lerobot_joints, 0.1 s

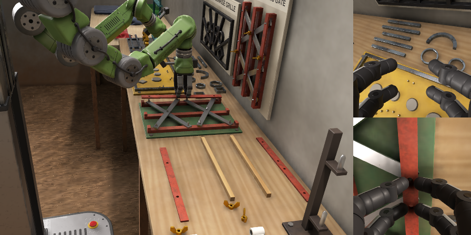R joints -32 31 9 73 120 147 68, 522 79 905, 1 0 -100, 9 100 0, 5, tips 19 -11 145, 18 10 144, -18 10 145, -18 -13 147. L joints 10 -31 62 95 131 96 -122, 532 362 1040, 62 45 -64, 32 -89 -31, 36, tips 18 26 147, 18 -26 147, -18 -26 147, -18 26 146. Torso joints 737. Base. Camera 131 -1098 1447, 27 84 -46, 96 -28 5
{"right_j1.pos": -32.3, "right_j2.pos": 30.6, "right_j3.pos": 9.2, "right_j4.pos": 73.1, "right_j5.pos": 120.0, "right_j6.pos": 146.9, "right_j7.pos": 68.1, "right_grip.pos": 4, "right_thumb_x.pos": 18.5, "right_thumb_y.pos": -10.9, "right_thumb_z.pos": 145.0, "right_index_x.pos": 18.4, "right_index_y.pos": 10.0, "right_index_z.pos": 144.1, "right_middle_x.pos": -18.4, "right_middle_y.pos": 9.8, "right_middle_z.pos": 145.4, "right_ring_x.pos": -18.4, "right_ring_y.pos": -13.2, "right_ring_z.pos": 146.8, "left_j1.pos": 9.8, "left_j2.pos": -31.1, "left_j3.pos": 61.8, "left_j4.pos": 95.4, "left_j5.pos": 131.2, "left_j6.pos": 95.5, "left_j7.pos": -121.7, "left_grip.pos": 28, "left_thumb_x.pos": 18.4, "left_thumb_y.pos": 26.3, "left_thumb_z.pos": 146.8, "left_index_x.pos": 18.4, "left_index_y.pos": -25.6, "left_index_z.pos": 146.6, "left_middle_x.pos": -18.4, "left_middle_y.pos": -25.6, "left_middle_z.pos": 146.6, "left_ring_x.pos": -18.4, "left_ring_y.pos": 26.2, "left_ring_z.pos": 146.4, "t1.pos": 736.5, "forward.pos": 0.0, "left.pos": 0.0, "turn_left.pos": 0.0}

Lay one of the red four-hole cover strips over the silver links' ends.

{"right_j1.pos": -32.3, "right_j2.pos": 30.8, "right_j3.pos": 8.0, "right_j4.pos": 73.1, "right_j5.pos": 121.8, "right_j6.pos": 144.7, "right_j7.pos": 69.9, "right_grip.pos": 0, "right_thumb_x.pos": 18.5, "right_thumb_y.pos": 11.7, "right_thumb_z.pos": 132.7, "right_index_x.pos": 18.4, "right_index_y.pos": -21.2, "right_index_z.pos": 124.3, "right_middle_x.pos": -18.4, "right_middle_y.pos": -21.6, "right_middle_z.pos": 125.2, "right_ring_x.pos": -18.4, "right_ring_y.pos": 22.2, "right_ring_z.pos": 124.6, "left_j1.pos": 9.8, "left_j2.pos": -31.0, "left_j3.pos": 61.8, "left_j4.pos": 95.3, "left_j5.pos": 131.2, "left_j6.pos": 95.5, "left_j7.pos": -121.7, "left_grip.pos": 29, "left_thumb_x.pos": 18.4, "left_thumb_y.pos": 26.3, "left_thumb_z.pos": 146.9, "left_index_x.pos": 18.4, "left_index_y.pos": -25.8, "left_index_z.pos": 146.9, "left_middle_x.pos": -18.4, "left_middle_y.pos": -25.8, "left_middle_z.pos": 146.9, "left_ring_x.pos": -18.4, "left_ring_y.pos": 25.5, "left_ring_z.pos": 146.7, "t1.pos": 736.6, "forward.pos": 0.1, "left.pos": 0.1, "turn_left.pos": 0.0}
